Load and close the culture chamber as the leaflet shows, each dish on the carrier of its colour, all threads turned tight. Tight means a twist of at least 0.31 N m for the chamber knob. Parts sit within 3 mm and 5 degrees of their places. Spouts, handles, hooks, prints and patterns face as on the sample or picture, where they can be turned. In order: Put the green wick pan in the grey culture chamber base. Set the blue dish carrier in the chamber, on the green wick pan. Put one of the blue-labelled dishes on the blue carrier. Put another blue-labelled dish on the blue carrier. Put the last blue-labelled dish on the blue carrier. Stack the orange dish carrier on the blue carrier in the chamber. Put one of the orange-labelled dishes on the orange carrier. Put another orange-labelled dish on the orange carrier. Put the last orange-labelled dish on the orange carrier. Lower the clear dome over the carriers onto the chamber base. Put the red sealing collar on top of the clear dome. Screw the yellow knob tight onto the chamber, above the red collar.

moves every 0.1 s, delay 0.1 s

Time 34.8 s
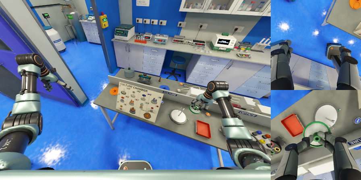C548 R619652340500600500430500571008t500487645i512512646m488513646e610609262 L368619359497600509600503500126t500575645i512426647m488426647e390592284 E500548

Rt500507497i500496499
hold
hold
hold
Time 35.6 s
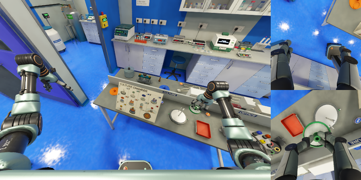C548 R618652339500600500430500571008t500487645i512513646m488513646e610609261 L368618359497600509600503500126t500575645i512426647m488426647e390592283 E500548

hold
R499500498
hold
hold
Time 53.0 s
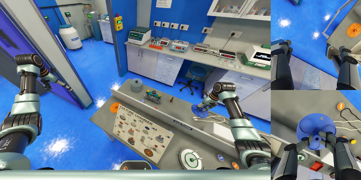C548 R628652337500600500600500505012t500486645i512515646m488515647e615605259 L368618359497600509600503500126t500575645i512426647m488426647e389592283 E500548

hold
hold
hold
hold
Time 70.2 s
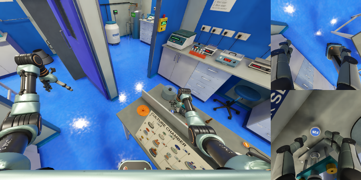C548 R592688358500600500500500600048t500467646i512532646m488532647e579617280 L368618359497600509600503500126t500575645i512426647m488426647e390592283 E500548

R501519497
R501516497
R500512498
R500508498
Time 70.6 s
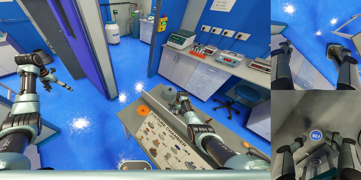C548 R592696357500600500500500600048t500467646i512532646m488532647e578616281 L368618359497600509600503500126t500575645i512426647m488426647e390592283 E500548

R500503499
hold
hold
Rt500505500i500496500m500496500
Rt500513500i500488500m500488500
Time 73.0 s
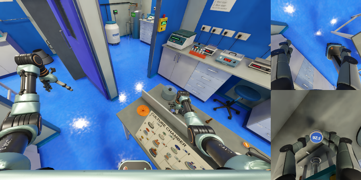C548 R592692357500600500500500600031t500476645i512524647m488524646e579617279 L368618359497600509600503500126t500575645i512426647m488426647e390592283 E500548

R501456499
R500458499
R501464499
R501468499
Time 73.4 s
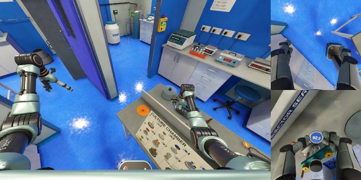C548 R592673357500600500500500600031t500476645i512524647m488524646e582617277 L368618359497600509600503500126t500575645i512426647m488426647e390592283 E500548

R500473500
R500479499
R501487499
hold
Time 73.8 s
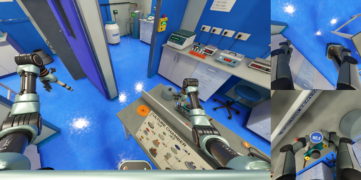C548 R592661357500600500500500600031t500476645i512524647m488524646e583616278 L368618359497600509600503500126t500575645i512426647m488426647e390592283 E500548

hold
hold
B499500500
R500499498 B493499495
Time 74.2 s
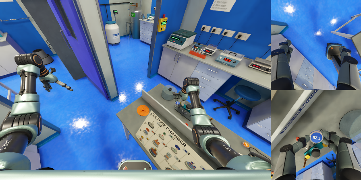C548 R592661357500600500500500600031t500476645i512524647m488524646e583616278 L368618359497600509600503500126t500575645i512426647m488426647e390592283 E500548

B482498487
B470496478
B459494470
B449493463
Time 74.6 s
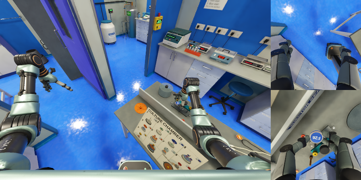C548 R592661355501600499500501600031t500476645i512524647m488524646e583616278 L368619357498600508600503500126t500575645i512426647m488426647e389592281 E500548

B441493458
B438493456
B437493454
B438493454
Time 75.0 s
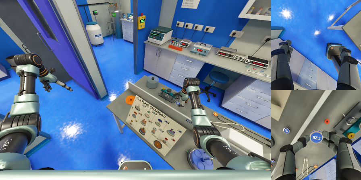C548 R591660356500600500500500600031t500476645i512524647m488524646e581616283 L367618358497600509600503500126t500575645i512426647m488426647e387592284 E500548

B442493457
B449494462
B458495469
B469496477
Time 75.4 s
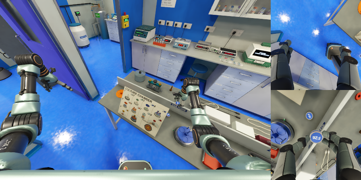C548 R591660357500600500500500600031t500476645i512524647m488524646e582616283 L367618359497600509600503500126t500575645i512426647m488426647e388592285 E500548

B481497486
hold
hold
hold
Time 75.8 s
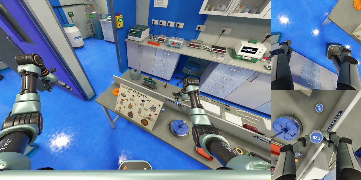C548 R591660358500600500500500600031t500476645i512524647m488524646e583616280 L368618360497600509600503500126t500575645i512426647m488426647e390592285 E500548

L500499499
hold
Rt500508498i500493497
hold
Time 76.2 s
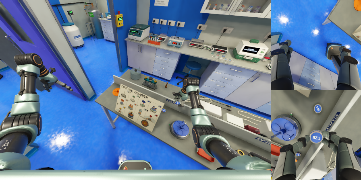C548 R592661356500600500500500600031t500476645i512524647m488524646e584616278 L368618358497600509600503500126t500575645i512426647m488426647e390592282 E500548

hold
hold
hold
R499496484500504500500
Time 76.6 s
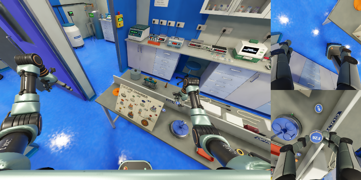C548 R592661357500600500500500600031t500476645i512524646m488523646e583616279 L368618359497600509600503500126t500575645i512426647m488426647e390592283 E500548

R498492466500508500500
R498490454500510500500
R498489451500511500500
R497491450500512501500
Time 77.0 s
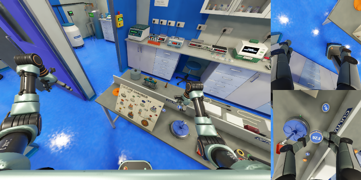C548 R590657342501600500512500599031t500475645i512524646m488523646e588621268 L368618358497600509600503500126t500575645i512426647m488426647e390592283 E500548

R497496454500511501500
R498511466499508501500
R499526481499505501500
R500531493
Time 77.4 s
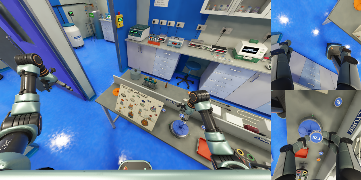C548 R589659326500600500526500597031t500475645i512524646m488523646e596623251 L368618359497600509600503500126t500575645i512426647m488426647e390592284 E500548

R500529498
R500523499
R500518498
R501509498
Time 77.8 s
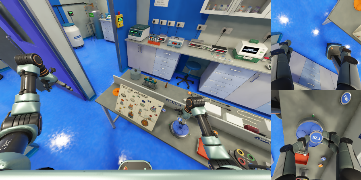C548 R589671325500600500527500596031t500475645i512524646m488523646e593625246 L368618359497600509600503500126t500575645i512426647m488426647e390592283 E500548

hold
hold
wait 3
R500499500
hold
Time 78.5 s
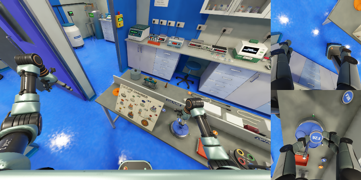C548 R589673325500600500527500596031t500475645i512524646m488523646e592626246 L368618359497600509600503500126t500575645i512426647m488426647e390592283 E500548

R501499500
hold
hold
hold
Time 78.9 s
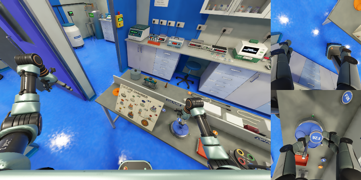C548 R589673325500600500527500596031t500475645i512524646m488523646e592626246 L368618359497600509600503500126t500575645i512426647m488426647e390592283 E500548

R500511497
R501523496
R501525496
R501519498
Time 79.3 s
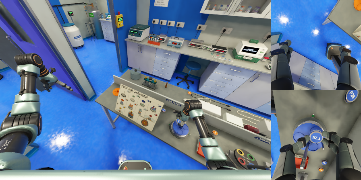C548 R589679324500600500527500596031t500475645i512524646m488523646e591626245 L368618359497600509600503500126t500575645i512426647m488426647e390592283 E500548

R500515499
R500510499
hold
hold
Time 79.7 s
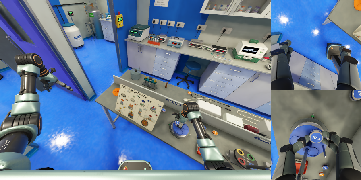C548 R589685324500600500527500596031t500475645i512524646m488523646e588627245 L368618359497600509600503500126t500575645i512426647m488426647e390592283 E500548

hold
Rt500504499i500497500m500497500
Rt500500499i500499500m500499500
Rt500498500i500502500m500502500
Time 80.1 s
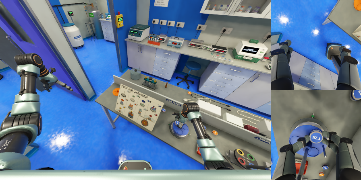C548 R589685324500600500527500596032t500475645i512524646m488524646e588627245 L368618359497600509600503500126t500575645i512426647m488426647e390592283 E500548

Rt500497500i500503500m500503500
Rt500497500i500504500m500504500
Rt500495500i500505500m500505500
Ri500503500
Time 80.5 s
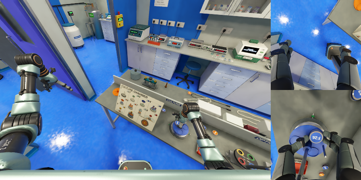C548 R589685324500600500527500596038t500472645i512527646m488527647e588627245 L368618359497600509600503500126t500575645i512426647m488426647e390592283 E500548

hold
Ri500501500
hold
Ri500501501
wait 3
R500491499
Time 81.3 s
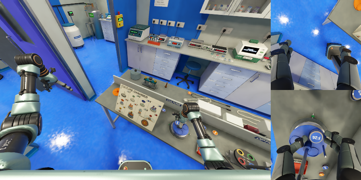C548 R589685324500600500527500596045t500468645i512531647m488530647e588627245 L368618359497600509600503500126t500575645i512426647m488426647e390592283 E500548

R500475499
R501461499t500498500i500501500m500502500
R501452499
R499451502500498500500
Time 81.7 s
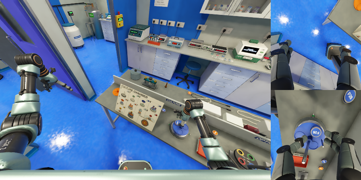C548 R589673324500600500527500596046t500468645i512531647m488531647e591626245 L368618359497600509600503500126t500575645i512426647m488426647e390592283 E500548

R497454507500495500500
R495464514501488500500
R493478520503477500500
R491490522503470499500
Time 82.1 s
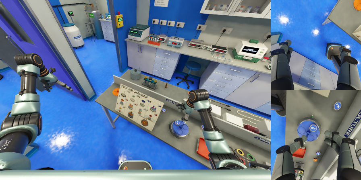C548 R587656329500600502514498599048t500467645i512531647m488532647e594623252 L368618359497600509600503500126t500575645i512426647m488426647e390592283 E500548

R491495523502468499500
R491496524501468499500
R491497525500468498500
R491499524499468498500
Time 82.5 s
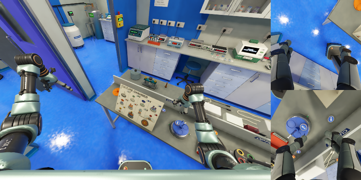C548 R583654340500600504465496594048t500467645i512531647m488532647e587624262 L368618359497600509600503500126t500575645i512426647m488426647e390592283 E500548

R491500524498468499500
R491502524498468499500
R491504525498467500500
R492507523499468500500
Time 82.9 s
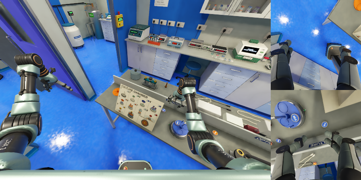C548 R579654351500600500426500567048t500467645i512531647m488532647e578621274 L368618359497600509600503500126t500575645i512426647m488426647e390592283 E500548

R493509522500468500500
R491512518501470500500
R487515515501473500500
R487524508501481500500
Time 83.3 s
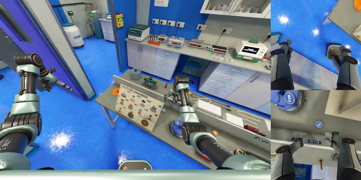C548 R575660361500600499403500526048t500467645i512531647m488532647e572617282 L368618359497600509600503500126t500575645i512426647m488426647e390592283 E500548

R491536499
R496542494
R499540496
R501534498
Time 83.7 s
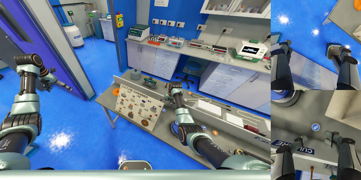C548 R572676361500600500401500515048t500467645i512531647m488532647e568618282 L368618359497600509600503500126t500575645i512426647m488426647e390592283 E500548

R501528498
R501520498
hold
R501500499
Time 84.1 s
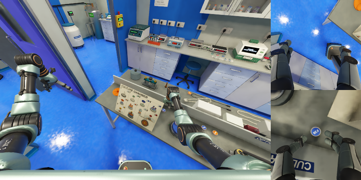C548 R571687361500600500401500515048t500467645i512531647m488532647e567617282 L368618359497600509600503500126t500575645i512426647m488426647e390592283 E500548

hold
hold
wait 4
R502510498
R502520498
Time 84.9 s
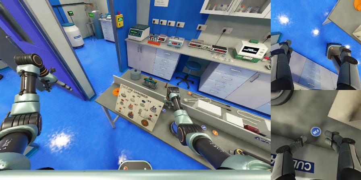C548 R572687361500600500401500515048t500467645i512531647m488532647e567618282 L368618359497600509600503500126t500575645i512426647m488426647e390592283 E500548

R501521499
R501516500
R501512499
R501509498
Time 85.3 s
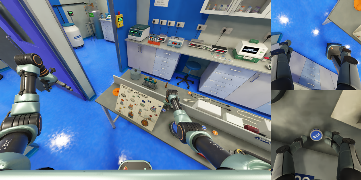C548 R572695361500600500401500515048t500467645i512531647m488532647e567616284 L368618359497600509600503500126t500575645i512426647m488426647e390592283 E500548

hold
hold
Rt500504500i500495500m500496500
Rt500512500i500487500m500488500
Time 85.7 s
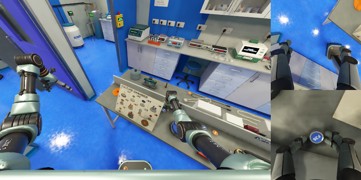C548 R572698361500600500401500515048t500467645i512531647m488532647e567615285 L368618359497600509600503500126t500575645i512426647m488426647e390592283 E500548

hold
Rt500511500i500494500m500489500
Rt500501500i500498499m500499500
R501500499t500504498i500496498m500498499
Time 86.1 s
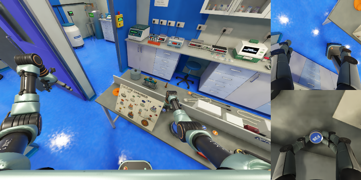C548 R572698361500600500401500515032t500474646i512523648m488524647e567615285 L368618359497600509600503500126t500575645i512426647m488426647e390592283 E500548

Rt500508497i500492498m500495498
Rt500510497i500492498m500493498
hold
Ri500492498m500493498
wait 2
R500483498
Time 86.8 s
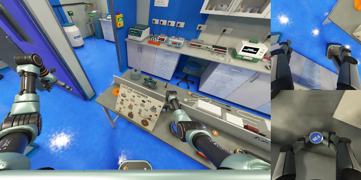C548 R572698361500600500401500515031t500475645i512523647m488523647e567615285 L368618359497600509600503500126t500575645i512426647m488426647e390592283 E500548

R500466498
R501455498
R501450498
R501447499
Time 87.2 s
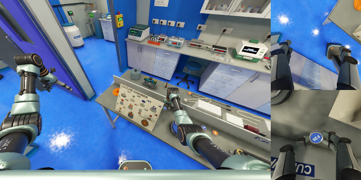C548 R572686361500600501401500515031t500475645i512523647m488523647e567618281 L368618359497600509600503500126t500575645i512426647m488426647e390592283 E500548

R502450500
R509454499
R515462494499500500500
R517467479
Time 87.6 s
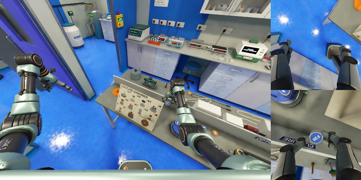C548 R573664361500600501401500515031t500475645i512523647m488523647e570617282 L368618359497600509600503500126t500575645i512426647m488426647e390592283 E500548

R515474463501500500500
R515484453504501500500
R515493449505501501500
R514499448503500501500
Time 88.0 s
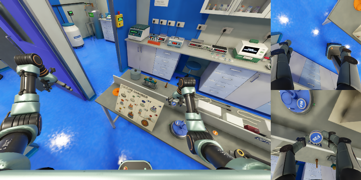C548 R580653348501600503401500516031t500475645i512523647m488523647e579622270 L368618358497600509600503500126t500575645i512426647m488426647e390592282 E500548

R514502449499500501500
R514505452496500500500
R514508453494500500500
R513514455495501500500
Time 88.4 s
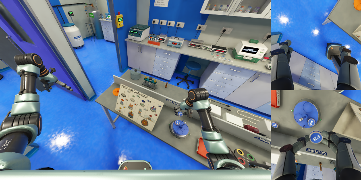C548 R585654326500600504401500515031t500475645i512523647m488523647e595624250 L368618359497600509600503500126t500575645i512426647m488426647e390592284 E500548

R512521459
R509527471
R505531483
R502530493
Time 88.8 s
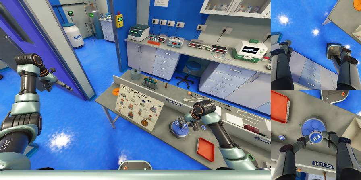C548 R590662310500600500401501516031t500475645i512523647m488523647e607618233 L368618359497600509600503500126t500575645i512426647m488426647e390592284 E500548

R500525498
R500514500
hold
hold
